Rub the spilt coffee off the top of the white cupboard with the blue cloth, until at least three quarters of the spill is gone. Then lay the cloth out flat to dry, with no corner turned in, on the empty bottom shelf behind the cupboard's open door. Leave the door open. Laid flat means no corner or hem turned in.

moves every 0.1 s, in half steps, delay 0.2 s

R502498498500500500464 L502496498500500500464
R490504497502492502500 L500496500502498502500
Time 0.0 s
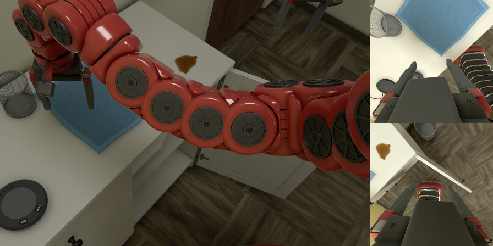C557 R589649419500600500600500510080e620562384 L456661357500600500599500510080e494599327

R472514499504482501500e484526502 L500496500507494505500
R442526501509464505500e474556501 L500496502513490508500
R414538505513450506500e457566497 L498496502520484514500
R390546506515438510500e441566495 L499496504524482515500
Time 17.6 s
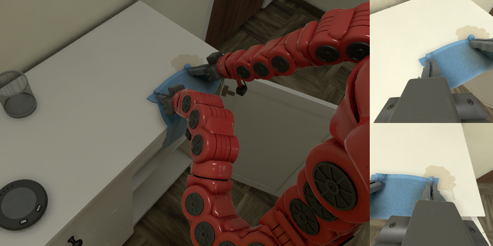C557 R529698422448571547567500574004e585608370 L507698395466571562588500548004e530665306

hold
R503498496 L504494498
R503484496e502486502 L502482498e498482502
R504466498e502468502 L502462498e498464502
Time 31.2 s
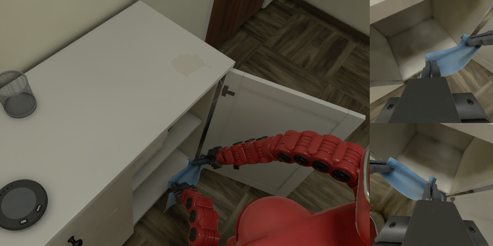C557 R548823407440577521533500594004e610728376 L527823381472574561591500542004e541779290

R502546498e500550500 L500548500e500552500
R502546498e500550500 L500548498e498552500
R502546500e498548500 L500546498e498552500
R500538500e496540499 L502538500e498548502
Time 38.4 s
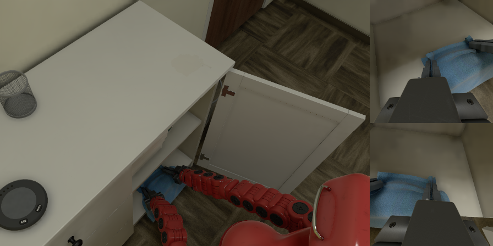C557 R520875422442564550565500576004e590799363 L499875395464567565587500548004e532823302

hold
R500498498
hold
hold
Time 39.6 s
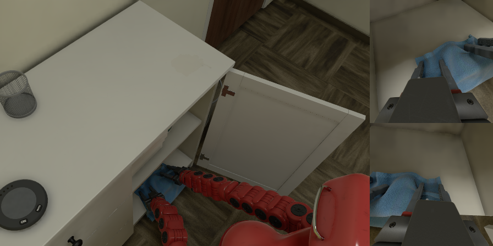C557 R520875422442564550565500576048e589799363 L499875395464567565587500549048e532824302

hold
R504498503 L498498496
R509498511 L491498489
R514498518 L484498484
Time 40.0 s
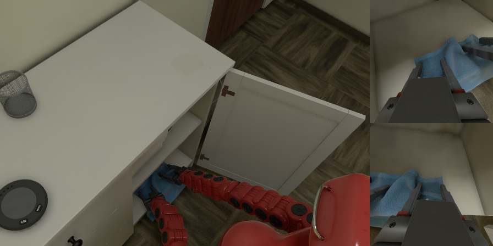C557 R520875422442564550565500576048e589799363 L499875395464567565587500549048e532824302

R519500524 L479498478
R519500522e498506498 L481498480
Re497508494 L488498485
hold
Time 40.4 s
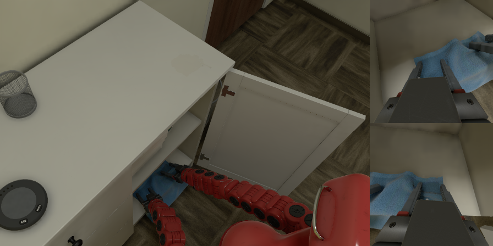C557 R522875425442564550565500576048e589799365 L496875392464567565587500549048e530823299

R506500501
hold
hold
hold
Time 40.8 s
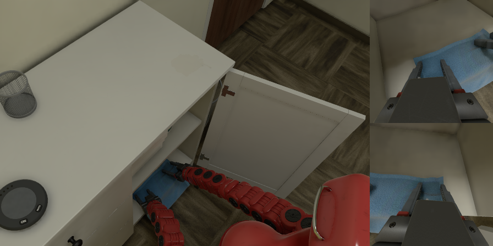C557 R523875426442564550565500576048e589800363 L495875391464567565587500549048e530822298

hold
hold
hold
hold
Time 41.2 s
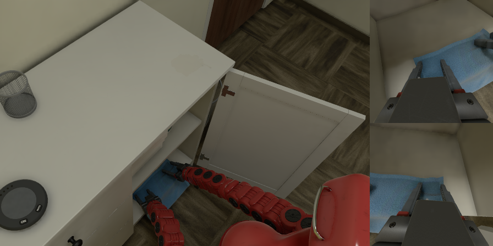C557 R523875426442564550565500576048e589800363 L495875391464567565587500549048e530822298

L500494502500498502520
L503474506
L508454513500496502500
L522450532
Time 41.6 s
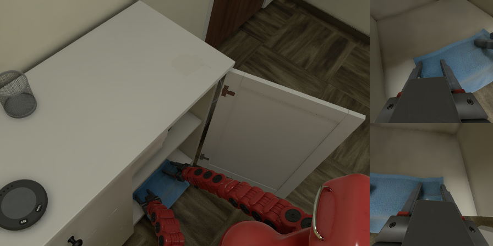C557 R523875426442564550565500576048e589800363 L495875391463567565587500549052e530822299

L539464552
L551482566500498500500
L557494571
L550506564
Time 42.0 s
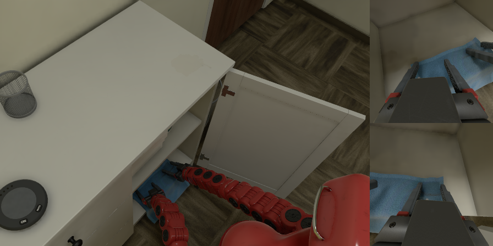C557 R523875426442564550565500576048e589800363 L501868400462567564586501551068e533822305

L538520550
L524522527
hold
hold
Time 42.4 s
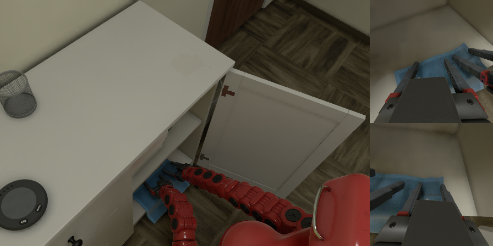C557 R523875426442564550565500576048e589800364 L507872408462567564586501551068e539825314

hold
hold
Re508510497
hold
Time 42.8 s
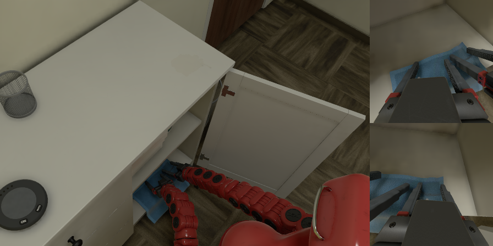C557 R523875426442564550565500576048e589800364 L508872408462567564586501551068e540825315

hold
hold
Re508510497
L500498500
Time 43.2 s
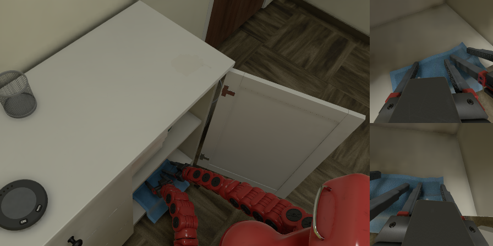C557 R523875426442564550565500576048e590801363 L508872408462567564586501551068e540825315

R505496495498500500500e511530474 L500504500
R507482495498498500500 L500512500
R509470495500496498500 L500516500
R510460497 L502518500
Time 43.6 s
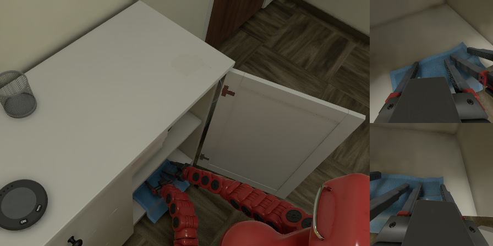C557 R523875426442565549565501576048e591804360 L508873408462567564586501551068e540825315

R511456495500496498500 L502516500
R528446482497494494500 L502512500
R547430472495490493500
R559416458495486491500
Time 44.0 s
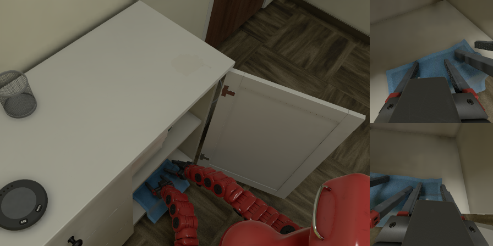C557 R526869425442566547563500577048e596806356 L508876408462567564586501551068e541826315

R568414449493482489500
R573418442491482489500e616470524
R574426444491482489500
R553450457493486491500
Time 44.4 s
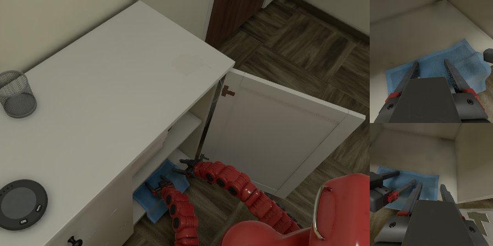C557 R538853416442572540556499583048e614804358 L508876408462567564586501551068e541827315

R528472478
L500500500
R504498500
hold
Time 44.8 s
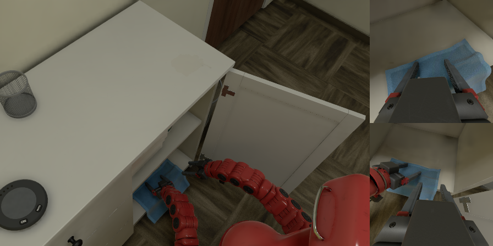C557 R543848412443574535552499586048e623800360 L508876408462567564586501551068e541827315

hold
L494500503
L485500510
L472502522
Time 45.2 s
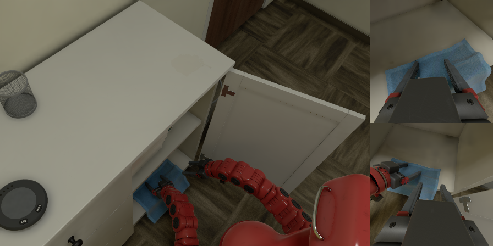C557 R543848412443574535552499586048e623800360 L508876408462567564586501551068e541827315

L458502533500500500500
L449502541
L443502543
R500498500 L441502546500500500500
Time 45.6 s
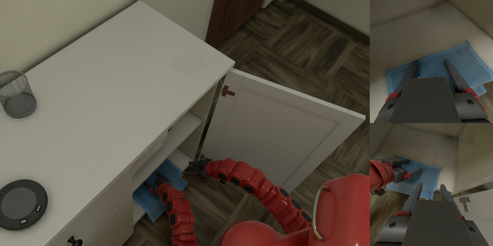C557 R543848412443574535552499586048e623800360 L501876414462566565586500550068e537825320

L441502546
L441502546
L439502546
L441500544
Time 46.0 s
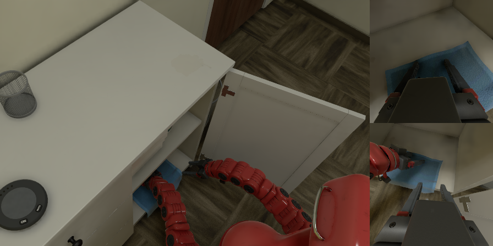C557 R543848412443574535552499586048e623800360 L493876421462566565587500550068e532822329

L441500546500500500500
L441500546
L441502546
L441500546
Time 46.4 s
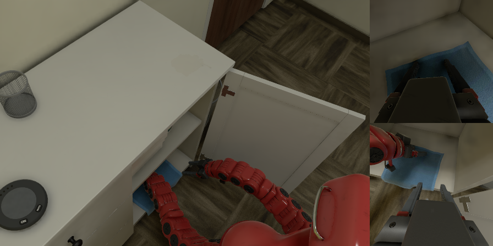C557 R543848412443574535552499586048e623800360 L481876430463566565587500550068e529818340

L441500544
L447500543
L456500534
L471500524500500500500
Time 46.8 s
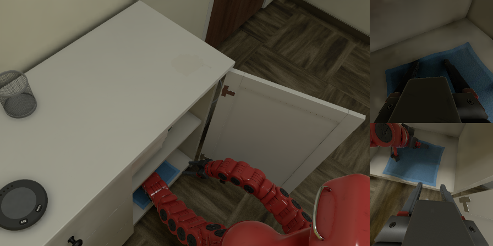C557 R543848412443574535552499586048e623800360 L473876436462566565587500550068e524811354

L483500512
hold
hold
R500498500 L500500498
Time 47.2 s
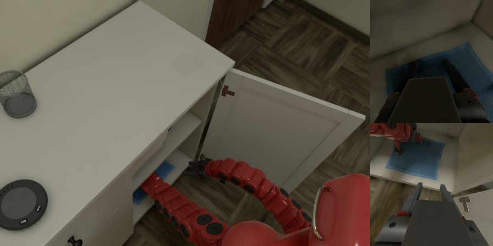C557 R544848412443574535552499586048e623800360 L469876440462565566587500550068e520806359

hold
R496502502
R476522515503506506500
R451548528505512509500
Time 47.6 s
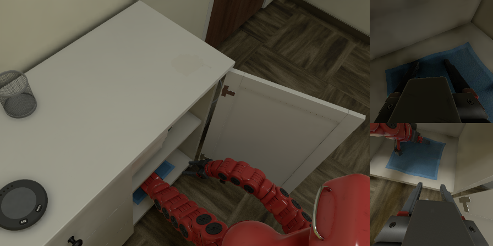C557 R543848413443574535552499586048e623800360 L469876440462565566587500550068e520806359

R430568537508518513500
R424578540507518511500
R424576538507518511500
R434578532507518511500
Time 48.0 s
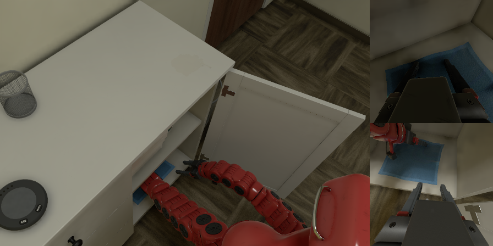C557 R534858418441570541558501581048e611805357 L469876440462565566587500550068e520806359

R448568523507514507500
R465556512
R477546509504504501500
R485540506504504501500
